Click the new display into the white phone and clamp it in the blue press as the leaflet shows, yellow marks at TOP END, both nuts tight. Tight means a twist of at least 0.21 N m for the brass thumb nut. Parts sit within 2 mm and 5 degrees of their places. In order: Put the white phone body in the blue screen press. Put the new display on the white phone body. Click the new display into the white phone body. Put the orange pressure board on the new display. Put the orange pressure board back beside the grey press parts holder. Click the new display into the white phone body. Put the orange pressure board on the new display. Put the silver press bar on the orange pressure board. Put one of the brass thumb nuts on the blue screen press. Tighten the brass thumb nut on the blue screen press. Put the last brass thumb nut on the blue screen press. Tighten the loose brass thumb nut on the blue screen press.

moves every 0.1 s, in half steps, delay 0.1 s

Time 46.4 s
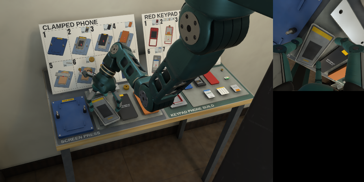C542 R482700447501600500584500554103t500440652i552530653m449530653e526637398

hold
hold
hold
R500502500
hold
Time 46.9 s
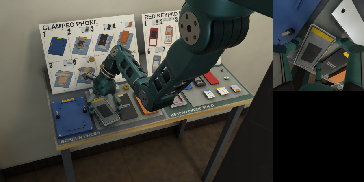C542 R482702447501600500584500554103t500440652i552530653m448530653e526637398

R500502500m499500500
Ri499500500
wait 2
Rt500503500m502499500
Rt500505500m504498500
hold
Rt500499500m504498500
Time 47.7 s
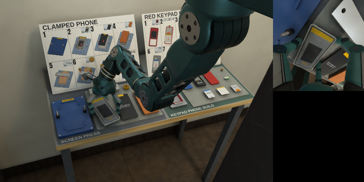C542 R482702447501600500584500554101t500443652i553530653m450529653e526637398

Rt500498500m504498500
hold
Rt500502500i496498500m503498500
Rt500507500i491495500m507496500
Rt500509500i489493500m509495499
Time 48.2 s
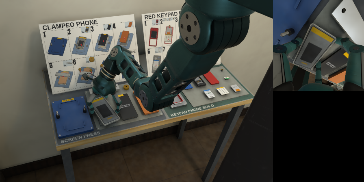C542 R482702447501600500584500555100t500441652i552530652m452528653e526637398

hold
Rt500509500i489493500m509495500
Rm507496500
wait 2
R499500497
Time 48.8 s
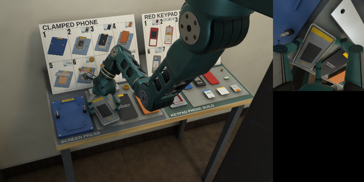C542 R482702447501600500584499554094t500443653i550529653m455526653e526637398

R499498497
hold
R500494496
R500488496i491493499
R500478496i491493499m506496499
R500462500i494495499m506496499
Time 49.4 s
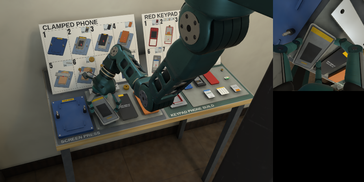C542 R482700447501600500584499554092t500442653i547527652m456526653e527638398

R496450500i496496500m506495499
R479452497500504500500i497496500m505495499
R459462490500508500500i497496500m504495499
R437476484500514500500i497495500m504495499
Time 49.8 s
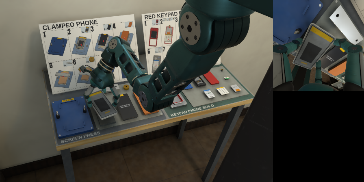C542 R478691446500600500585500552091t500442653i546527652m456525652e525637398

R424488479500516500500i497495500m504495499
R416498477499518502500i497495500m504494500
R415500478499518502500i497494500m504494500
R423506481500516500500i497494500m504494500
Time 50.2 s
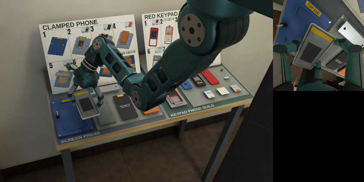C542 R461689442501600500591500541092t500442653i547527652m456525652e518635397

R436516483500512500500i497494500m503493499
R459528487501508503500i497494500m503493499
R480538495i498494500m503493499
R497534498i498494500m503493500
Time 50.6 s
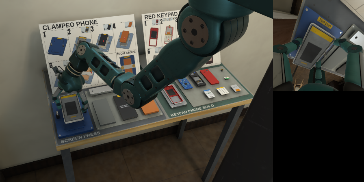C542 R451695439501600500594500535091t500442653i547527652m456525652e513634397

R500524500i498494500m503493500
R502512501i498494500m502493500
Ri498494500m503493500
Ri498494500m503493499
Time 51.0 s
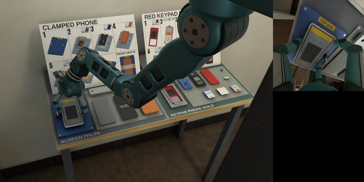C542 R451698439500600500594500535092t500442653i547527652m456525653e513634398

Ri499494500m503493499
Ri499494500m503493499
R501502498503498499500i499494500m502493500
R501506498505498499500i499493500m502493500
R501508498507498500500i499493500m502493500
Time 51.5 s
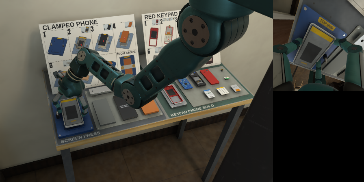C542 R452699439500600502593499536092t500442653i547527652m456525652e513634397

R500506500505498499500i499493500m503493500
R500504500i499493500m503493500
Ri499493500m503493500
Ri499493500m503493499
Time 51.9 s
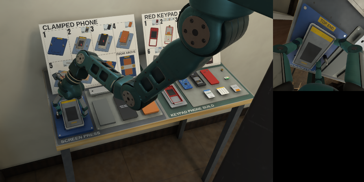C542 R452700439501600504593497537092t500442653i547527652m456525653e513634396

Ri499493500m503493499
Rt500507500i499495500m502495500
Rt500502500i500498500m501498500
Rt500499500i501500500m499500500
Rt500499500i501501500m499501500
Rt500499500i502501500m498501500
Rt500498500i503502500m497502500
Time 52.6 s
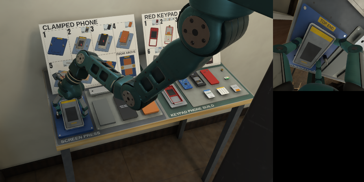C542 R452700439501600504593497537095t500440653i548527653m455526653e513634396

Rt500495500i506504500m493504500
Rm492505500
Rt500499500
hold
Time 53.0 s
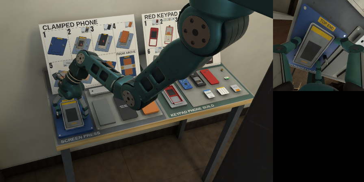C542 R452700439501600504593497537107t500436653i553531653m448530653e513634396

Rt500502500
R500498500
hold
hold
hold
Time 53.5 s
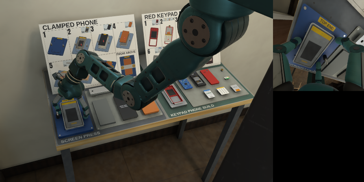C542 R452700439501600504593497537108t500437653i554531653m446531653e513634396

R500482500t500501500i499500500m501500500
R503462499502500501500
R512446500509502505500
R526446499516506509500
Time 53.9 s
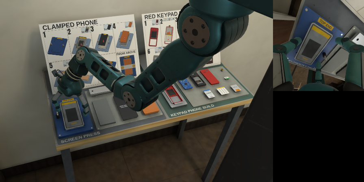C542 R452693439500600507593498536107t500438653i553531653m447531653e515636394

R546456501526510515500
R564470501536512521500
R573480501540514526500
R578482502542514527500
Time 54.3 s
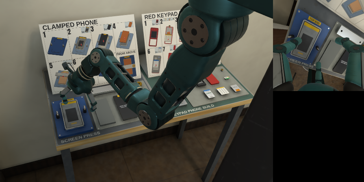C542 R463686440487595529596504529106t500438653i553531653m447531653e531644380

R584486503538512527500
R590492504534510525500
R595498507529510522500
R595500507527508518500
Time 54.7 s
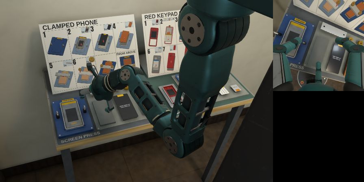C542 R481683441474581552596515524106t500438653i553531653m447531653e547645359

R588502508520506514500
R578506506515506511500
R564506505510504506500
R554506504507502504500
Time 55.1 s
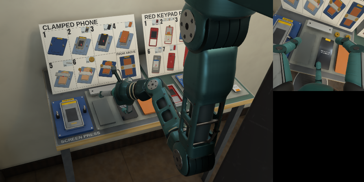C542 R496683443470573561595520522106t500438653i553531653m447531653e548643349

R537504503505502503500
R524504502503502502500
R513502501
hold
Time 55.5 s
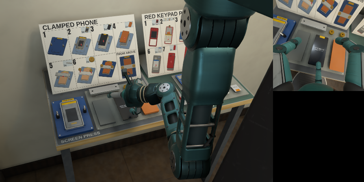C542 R503684443469570564595522522106t500438653i553531653m447531653e545643345

hold
hold
R500504504494498494500
R500508512485496489500
R500514521473494482500
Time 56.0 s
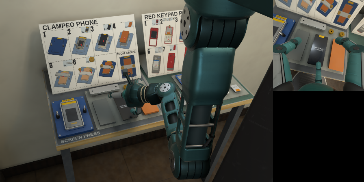C542 R504684443470571563595520523106t500438653i553531653m447531653e545643345

R502520529464490474500
R501524533455488469500
R503526534451486469500
R503524534453486470500
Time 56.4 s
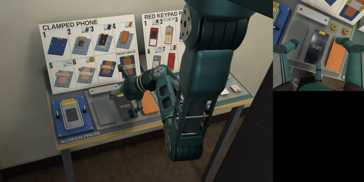C542 R504689449481590538596509526106t500438653i553531653m447531653e542645370

R502522532455486474500
R501522526462488478500
R501524522468490484500
R502532513477494489500
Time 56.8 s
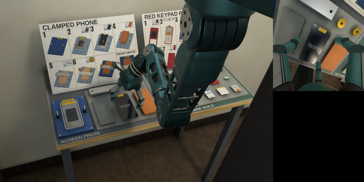C542 R505695454496600509594501533106t500438653i553531653m447531653e537641392

R500538507488496493500
R501536503
R500526500500500500500
hold
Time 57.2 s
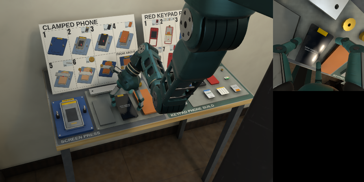C542 R506701455501600500593500536106t500438653i553531653m447531653e536639397

R500504500
hold
hold
Rt500505500i496497500m504498500
R500502500
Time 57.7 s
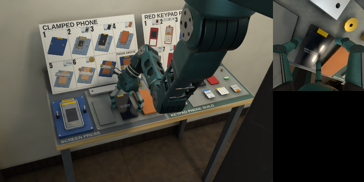C542 R506703455500600500594500535106t500439653i553531652m447531652e536639397

hold
Rt500502500i495497500m505497500
Ri495497500
Rt500502500m505497500
Rt500502500i495497500m505497500
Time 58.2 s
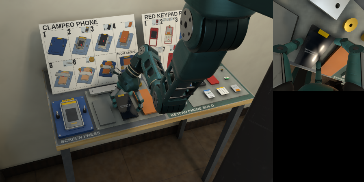C542 R506703455500600500594500535096t500444653i548528652m451529652e536639397

Rt500503500
Rt500498500i495497500m505497500
hold
Ri500500501
Rm505497501
Rm505497500
Ri501500500
Rm504498500
Rt500503500i497498500
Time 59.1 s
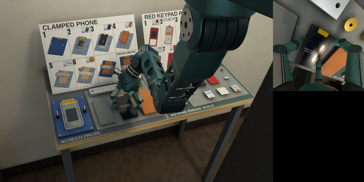C542 R506703455500600500594500535091t500442653i546527652m457525652e536639397

Rt500506500i494496500m505497500
hold
Rt500506500i493496500m506496500
Rm507496499
R498502499
Ri494497499
Rm504498500
R498494499
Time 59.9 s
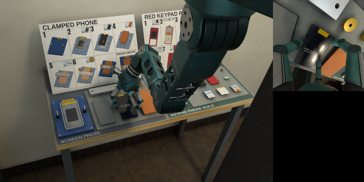C542 R506703455500600500594500535086t500443653i543525652m459524652e536639397

R498478499
R496462500
R489452496
R467454490
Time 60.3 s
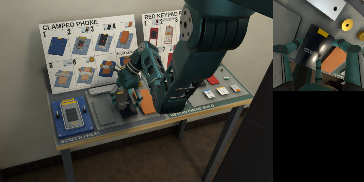C542 R504696455500600500594500535086t500443653i543525652m459524652e536640396

R437468481
R411482474
R397490470i497498500m503497499
R391492469i497498500m503497499
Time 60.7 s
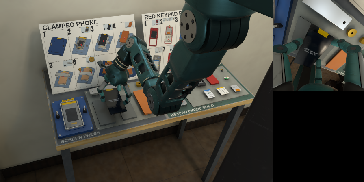C542 R488691450500600500594499535086t500443653i543525652m459524652e530639396

R392494467m503497499
R394494468i497497500m502497500
R395494469i497497500m502497500
R403498471i497497500m502496500
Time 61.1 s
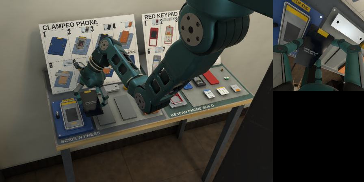C542 R466690444501600500594499535086t500443653i543525652m459524652e521637397

R416504474i497497500m503496500
R437514481i497497500m503496500
R462530489i498497500m502496500
R484536495i498497500m502496500
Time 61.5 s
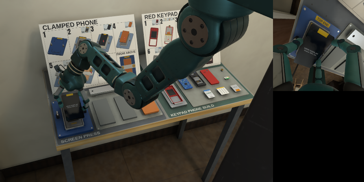C542 R452693440501600500594499535086t500443653i543525652m459523652e513634398

R497530498i498497500m502496500
R500518500i498497500m502496500
R501510498500502500500i498497500m502496499
R500502500i498497500m502496499
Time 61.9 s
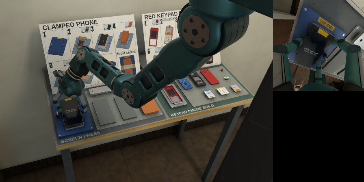C542 R451698439500600500594500535086t500443653i543525653m459524653e513633398

R500500500500500500500i498497500m502496499
Ri498497500m502496500
Ri498497500m502496500
Ri498497500m502496500
R503504499500498500500i498497500m502496500
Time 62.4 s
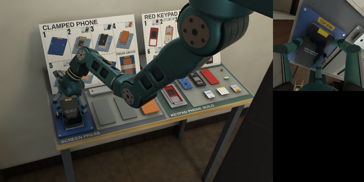C542 R451698439500600500594500535086t500443653i543525653m459524652e513633398

R503508499500496500500i498497500m502496500
R503508499500496500500i498497499m502496499
R500504500i498496499m502496499
Ri498496499m502496499
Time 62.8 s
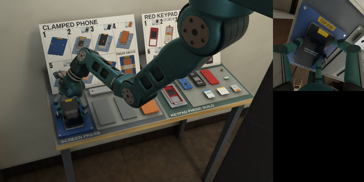C542 R452699439500600500593500537086t500443653i543525652m459524652e513633398

R500502500i499497500m502496500
Ri499497500m502496500
Ri499496500m502496500
Rt500503500i499498500m501498500
Rt500499500i499500500m500500499
R500498500i501500500m499500500
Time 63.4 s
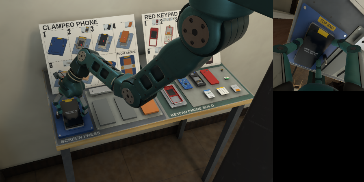C542 R452699439500600500593500537086t500442653i543525652m459524652e513633398

Rt500499500i502501500m498501500
Rt500498500i503501500m498501500
Rt500497500i503502500m497502500
Rt500493500i509505500m490506500
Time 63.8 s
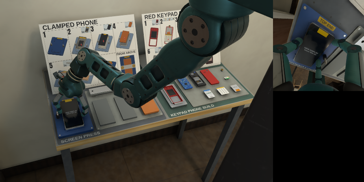C542 R452699439500600500593500537091t500440653i545526652m457525652e513633398

Rt500496500m490506500
Rt500499500
Rt500503500
hold
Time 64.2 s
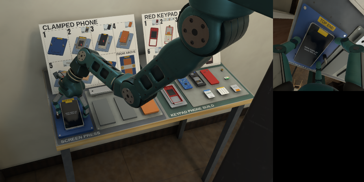C542 R452699439500600500593500537107t500437653i553531652m447530652e513633398

hold
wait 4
R498486499
R491474495
R473476487
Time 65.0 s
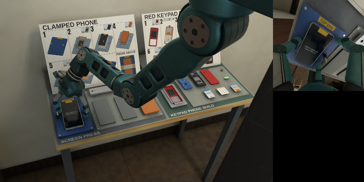C542 R451697439500600500593500537106t500438653i553531652m447531652e513633398

R459490476
R457500466
R468506460
R480512470
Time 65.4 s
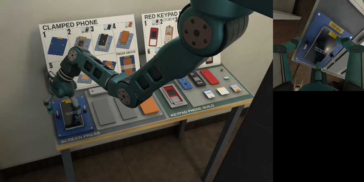C542 R443696433501600500593499537106t500438653i553531652m447531652e509633396

R493516484
R500514496
R500512500
R499510502
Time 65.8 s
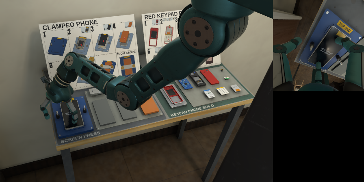C542 R442698431500600500593500537106t500438653i553531652m447531652e509633395

R500512500
R500516500m500500501
R501518498
R501520498
